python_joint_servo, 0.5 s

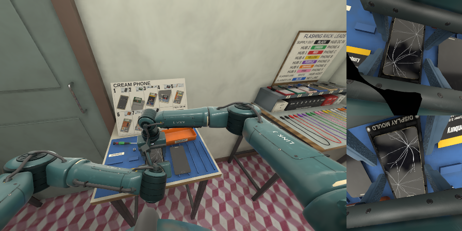R joints 83 11 -95 85 -97 83 73, 453 12 25, 0 0 -100, -3 100 0, 81. L joints 69 17 -101 121 21 -100 105, 407 11 24, 70 1 -71, 2 -100 0, 85. Torso joints 388. Base. Camera 116 -16 481, 80 -14 -58, -18 -98 0
right.servo_j([1.445, 0.194, -1.657, 1.485, -1.684, 1.453, 1.277])
right.gripper.move(0.081)
left.servo_j([1.203, 0.292, -1.763, 2.111, 0.367, -1.746, 1.838])
left.gripper.move(0.085)
torso.move(0.388)
base.move(0.000, 0.000, 0.000)

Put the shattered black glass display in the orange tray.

right.servo_j([1.446, 0.190, -1.658, 1.481, -1.683, 1.457, 1.277])
right.gripper.move(0.061)
left.servo_j([1.199, 0.293, -1.766, 2.108, 0.361, -1.742, 1.839])
left.gripper.move(0.061)
